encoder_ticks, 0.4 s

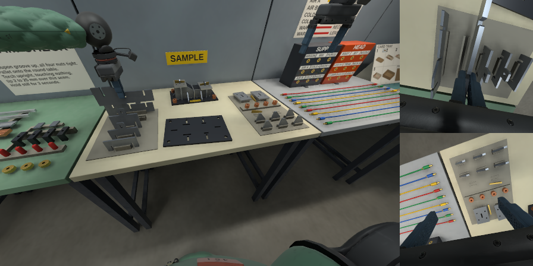R joints 153 68 -131 102 -66 104 -151, 642 -534 291, 0 0 -100, 0 100 0, 110. L joints 123 49 -111 112 -69 87 -28, 695 223 142, 0 0 -100, -100 -6 0, 6. Torso joints 478. Camera 142 -14 390, 73 -12 -67, -16 -99 0
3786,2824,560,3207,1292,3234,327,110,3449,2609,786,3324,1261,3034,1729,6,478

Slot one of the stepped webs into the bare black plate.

3786,2822,561,3206,1293,3235,327,110,3466,2533,816,3362,1304,3018,1815,0,476
